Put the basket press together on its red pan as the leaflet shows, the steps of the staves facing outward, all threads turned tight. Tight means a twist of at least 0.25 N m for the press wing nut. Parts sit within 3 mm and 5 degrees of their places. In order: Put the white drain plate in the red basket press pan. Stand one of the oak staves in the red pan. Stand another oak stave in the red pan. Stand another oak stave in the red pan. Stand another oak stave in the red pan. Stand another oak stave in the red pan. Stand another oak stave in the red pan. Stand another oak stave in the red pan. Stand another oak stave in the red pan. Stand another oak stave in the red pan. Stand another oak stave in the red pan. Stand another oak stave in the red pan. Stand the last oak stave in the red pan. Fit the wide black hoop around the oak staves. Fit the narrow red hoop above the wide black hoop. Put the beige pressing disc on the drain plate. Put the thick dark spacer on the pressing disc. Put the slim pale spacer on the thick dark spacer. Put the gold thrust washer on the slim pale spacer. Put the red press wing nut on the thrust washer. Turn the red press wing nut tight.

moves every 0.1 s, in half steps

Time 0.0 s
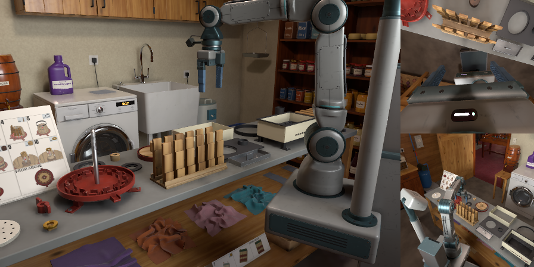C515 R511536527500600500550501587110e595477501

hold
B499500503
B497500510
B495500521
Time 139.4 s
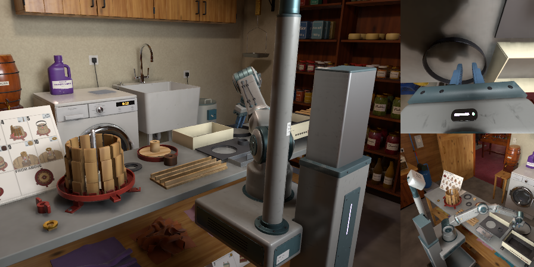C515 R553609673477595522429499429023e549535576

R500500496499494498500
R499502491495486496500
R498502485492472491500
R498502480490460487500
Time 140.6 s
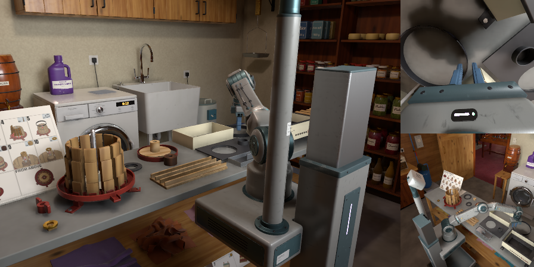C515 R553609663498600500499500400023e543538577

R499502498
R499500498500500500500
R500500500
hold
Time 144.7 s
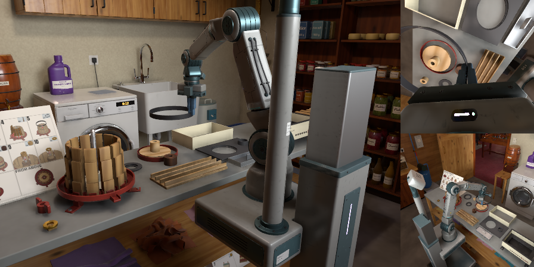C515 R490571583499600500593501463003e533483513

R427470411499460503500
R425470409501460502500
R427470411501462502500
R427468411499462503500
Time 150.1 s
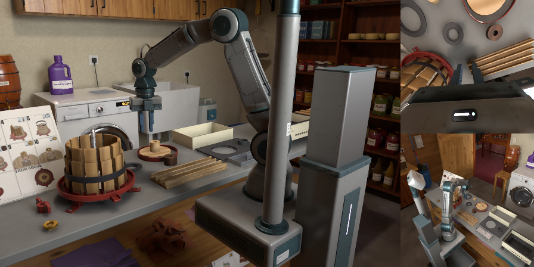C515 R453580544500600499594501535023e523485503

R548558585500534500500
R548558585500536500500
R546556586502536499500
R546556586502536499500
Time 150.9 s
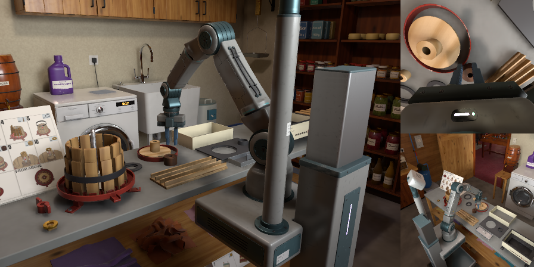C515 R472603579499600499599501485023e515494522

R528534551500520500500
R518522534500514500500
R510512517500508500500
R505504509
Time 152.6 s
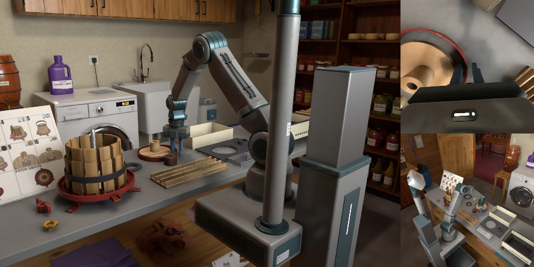C515 R476618588499600499596501474023e510501531

hold
R500500500500500500500
hold
R500492500
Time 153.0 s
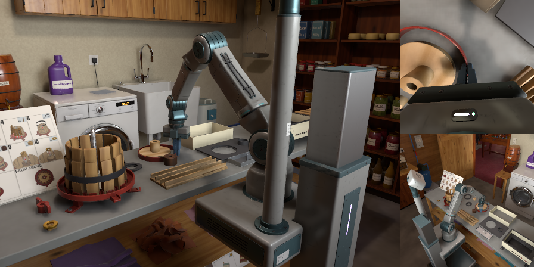C515 R476618588499600499596501473002e510501531

R500480500
R500458500
R499432498
R497408495
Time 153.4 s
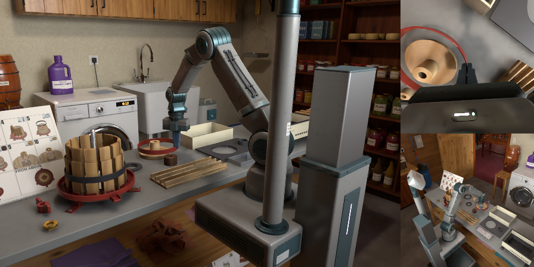C515 R476607587500600499596500474002e513498528

R493390488
R486386476
R479388464
R472394452500494500500
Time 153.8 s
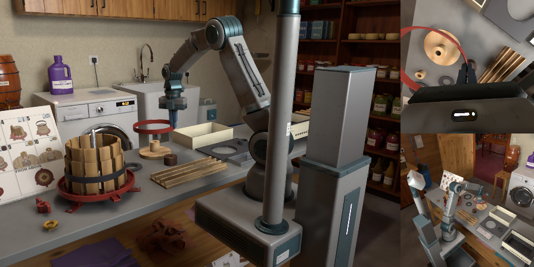C515 R472583581500600500597500474002e520490518

R464404440501482502500
R456418426501470502500
R450430416499458503500
R446444409499452503500
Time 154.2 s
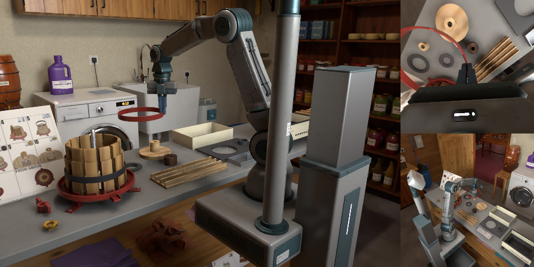C515 R464567566499600500600501495002e526484508

R444454405499454503500
R440462403499460503500
R441468400499462503500
R441470400499462503500
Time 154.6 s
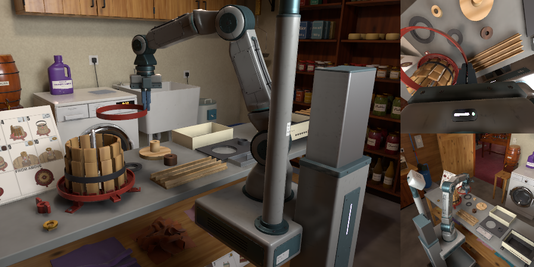C515 R450558542499600499595501531002e528483502

R440468398499464503500
R441474400499460503500
R441482400499452503500
R449508414498460501500
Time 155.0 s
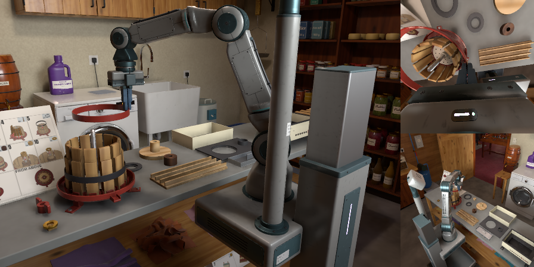C515 R438554520498600499580502560002e524484498

R460546433498480501500
R476566459
R490558483
R498538497
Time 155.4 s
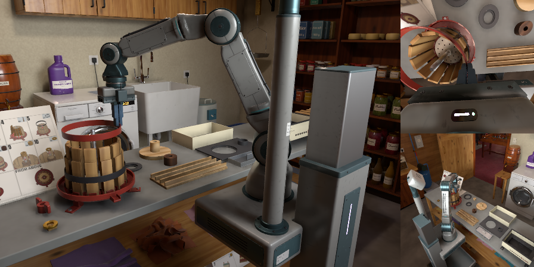C515 R433565512499600499577502564002e518486497

R500516500
R500504500
hold
hold
hold
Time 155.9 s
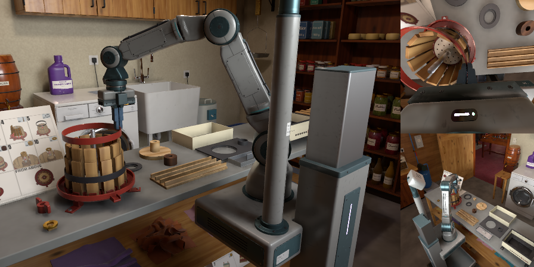C515 R433568513499600499577502564002e518486497

R502504499
R503512498
R503516498
R502516499
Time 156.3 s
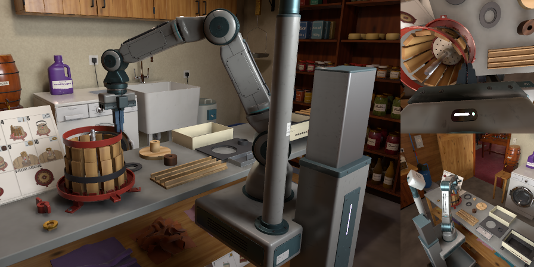C515 R434571512499600499577502564002e517486497

R500516500
R500514500
R500510500
hold
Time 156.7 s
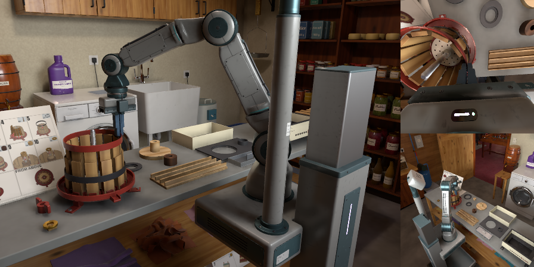C515 R433574512498600499577502564002e517487497

hold
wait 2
R500500500498500501510
hold
hold
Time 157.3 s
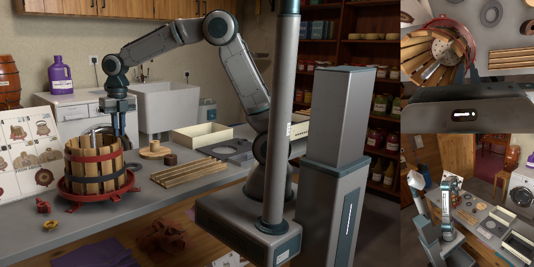C515 R433574512498600498577503564012e516487498

hold
R501494502
R501482502
R512472509
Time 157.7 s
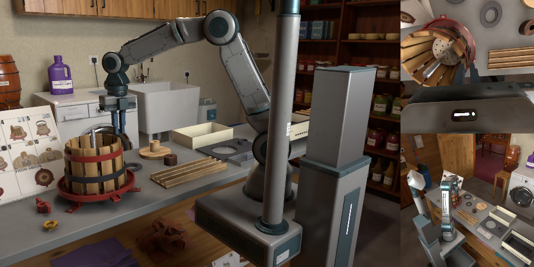C515 R434571513498600498577503564012e517487498

R530466524502500499500
R540466532
R536474530502500499500
R524484521
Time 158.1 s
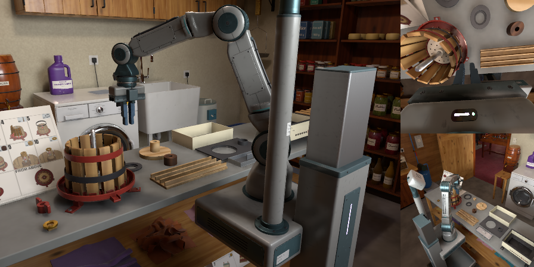C515 R441565519498600499577502564012e524484498

R512492509
R504498502
hold
hold
R503506512499504498540
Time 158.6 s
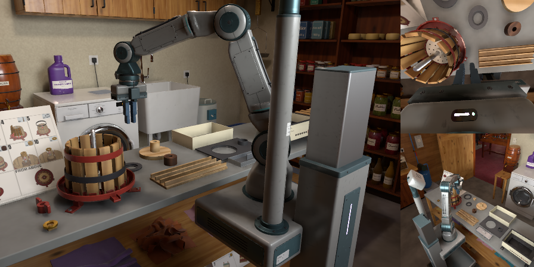C515 R442564519499600499577501564012e525483498

R505512527498510497540
R508522549494518494540
R510530568490526494520
R513540590487534494500e462520534
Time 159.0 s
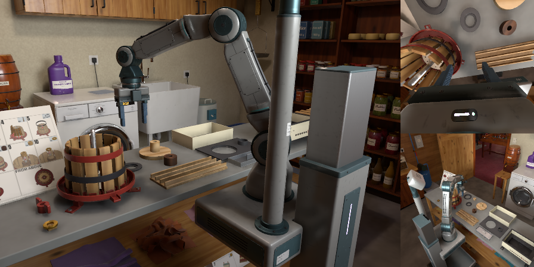C515 R443568527502600496583501556070e521485502

R516546602486538492500
R515548605484538493500
R515548607485540495500
R516548606484540496500
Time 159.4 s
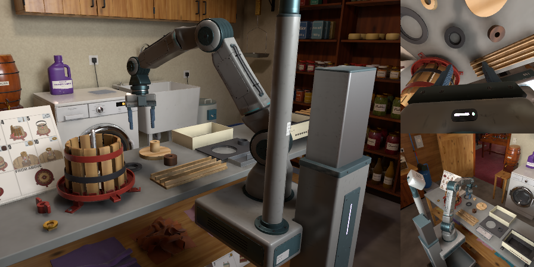C515 R447579552504598482597501526070e512493514

R514548606485540497500
R515548607486540499500
R514546606484540500500
R511544601484538500500
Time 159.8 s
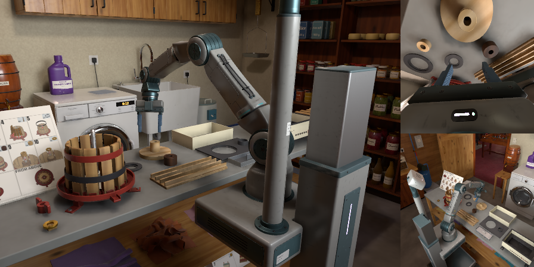C515 R450589576498595469600501496070e506505531

R510542592485534502500
R508530569490526503500
R505520548495518503500
R501510525497510502500
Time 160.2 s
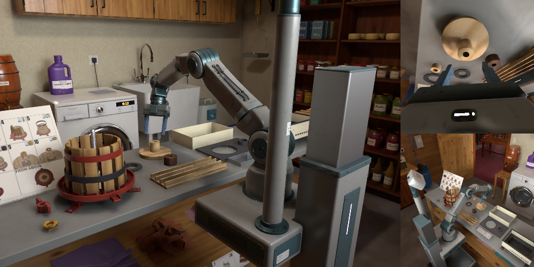C515 R451596592490592462597501475070e505516545

R500506512
hold
R500500500
hold
hold
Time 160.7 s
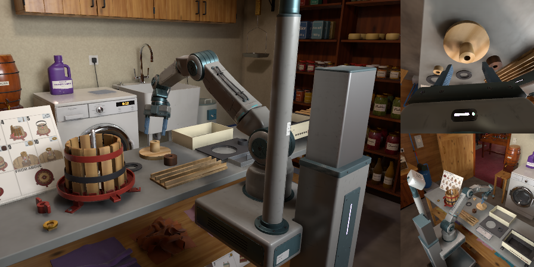C515 R451597593489592462597501474070e505517546

R500508500
R500518500
R500530500
R500540500
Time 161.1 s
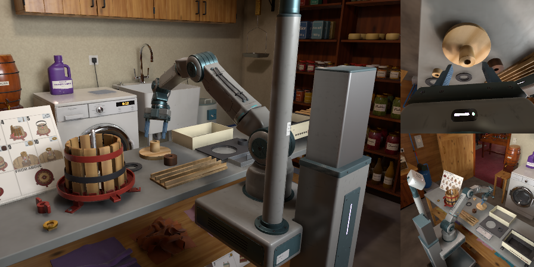C515 R451602593489592462597501474070e504518547

R500538500
R500530500
R500518500
hold
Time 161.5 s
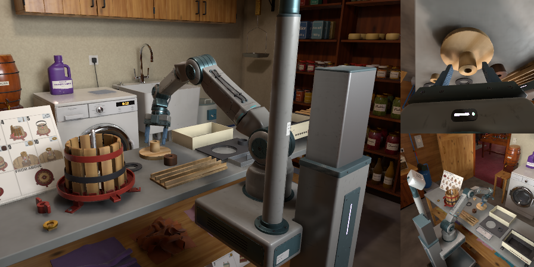C515 R451608593489592462597501474070e503521548

hold
hold
R500500500500500500460
R500500500500500500460
R502500499500500500460
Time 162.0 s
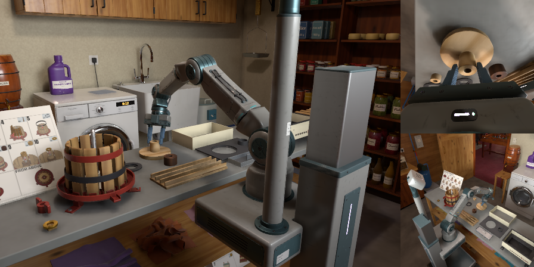C515 R451608593489592462597501474043e503521548

R500500500500500500490
R500494500500500500490
R500482500500500500490
R500460500
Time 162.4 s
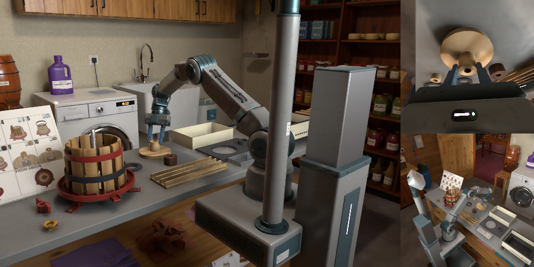C515 R451607593489592462597501474044e503520548

R501438497
R499414494
R496394489
R492390479
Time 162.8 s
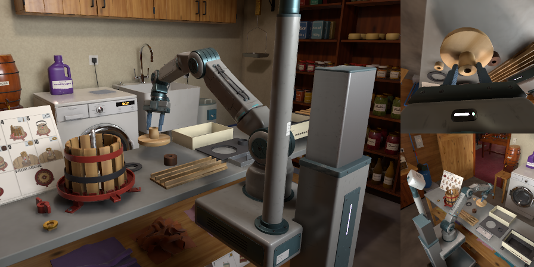C515 R451589592489592462597501474044e506514544

R487392466
R482398450
R476406435
R471420424
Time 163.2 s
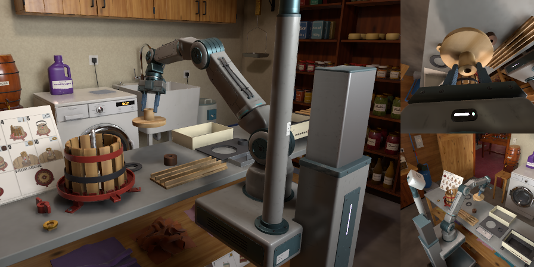C515 R447566582489592462597501474044e509505536

R467434413
R465446405
R462456400
R462466397
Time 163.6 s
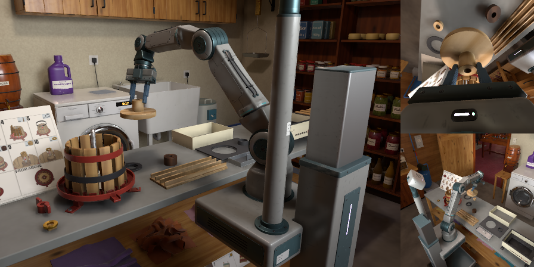C515 R439554561489592462597501474044e510497524

R461474395
R460476393
R460476393
R461476395
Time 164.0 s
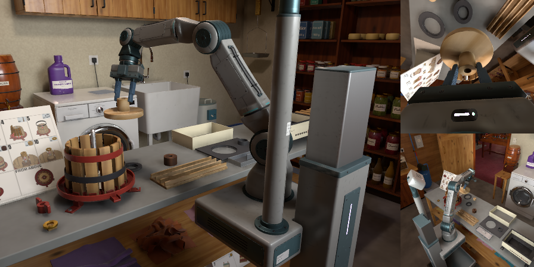C515 R432550541490592462597500474044e511492513

R461476395
R460476396
R460476393
R462478397
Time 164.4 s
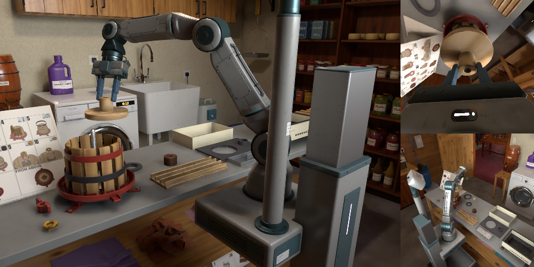C515 R422544514490592462597500474044e510491504

R466482406
R473498430
R484518461
R495524487
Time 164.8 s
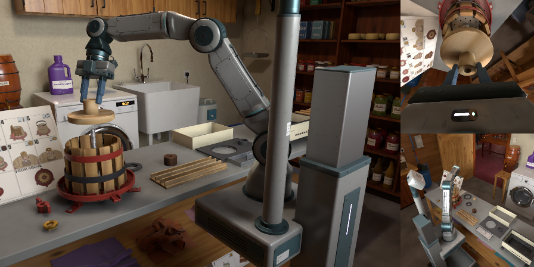C515 R416544498490592462597500474044e508492499

R501514497
hold
hold
hold
hold
